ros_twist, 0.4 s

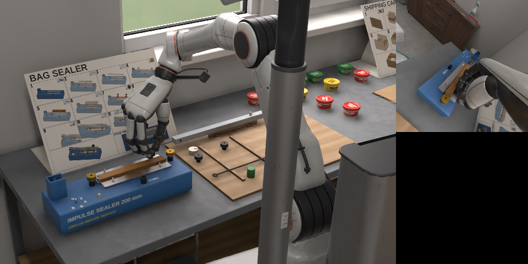R 579 142 103, -1 -1 -100, -32 95 0, 14, tips 20 49 176, 34 84 178, 9 84 177, -14 57 88, -30 56 79. Base. Camera -729 631 887, 80 -39 -47, -43 -90 1

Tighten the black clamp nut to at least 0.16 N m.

twist: {linear: {x: -0.005, y: -0.001, z: 0.000}, angular: {x: -0.02, y: -0.01, z: -1.86}}
gripper: {position: 0.000}
thumb: {thumb_x: 0.003, thumb_y: 0.008, thumb_z: -0.003}
index: {index_x: 0.000, index_y: 0.000, index_z: 0.000}
middle: {middle_x: 0.000, middle_y: -0.004, middle_z: 0.000}
ring: {ring_x: -0.002, ring_y: 0.003, ring_z: -0.012}
little: {little_x: -0.002, little_y: 0.002, little_z: -0.006}
cmd_vel: {linear: {x: 0.000, y: 0.000}, angular: {z: 0.000}}
